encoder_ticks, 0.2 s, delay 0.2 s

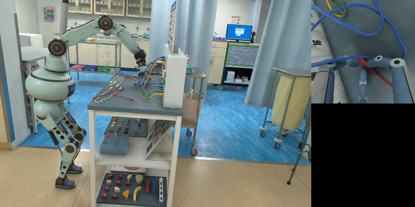R joints -15 47 81 -51 49 -64, 612 23 876, 25 -51 -82, -35 74 -57, 21, tips 0 -19 133, 16 9 132, -16 9 132. Torso joints 274. Base. Camera 658 -1708 1336, 2 94 -33, 100 0 7
1879,2585,2971,1468,2610,1316,21,0,-19,133,16,9,132,-16,9,132,274,0,0,2048

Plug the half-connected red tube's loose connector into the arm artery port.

1880,2596,2969,1461,2602,1325,21,0,-19,133,16,11,134,-16,10,132,274,0,0,2048
